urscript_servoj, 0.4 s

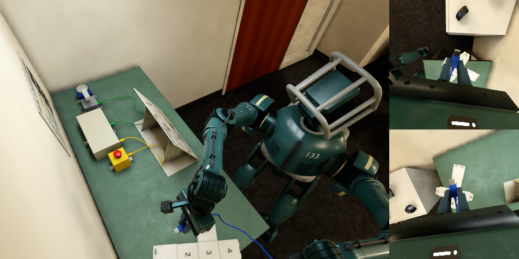R joints 120 4 -100 37 101 -99 51, 620 -108 406, 26 -9 -96, -34 -94 -1, 16. L joints 125 22 -103 59 110 -108 101, 543 189 405, 6 12 -99, 91 -42 1, 16. Torso joints 335. Base. Camera 769 8 1089, -49 -38 -79, -67 74 6
servoj([2.0879, 0.0733, -1.7464, 0.6401, 1.7701, -1.7231, 0.8874]) # right
rq_move(218) # right
servoj([2.1774, 0.3771, -1.7934, 1.0308, 1.9128, -1.8887, 1.7580]) # left
rq_move(218) # left
set_torso([0.335])
set_base([0.000, 0.000, 0.0000])

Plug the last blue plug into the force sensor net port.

servoj([2.0851, 0.0162, -1.7340, 0.5641, 1.7659, -1.7392, 0.8559]) # right
rq_move(254) # right
servoj([2.1793, 0.3983, -1.7945, 1.0228, 1.8958, -1.8990, 1.7307]) # left
rq_move(254) # left
set_base([0.000, 0.000, 0.0005])
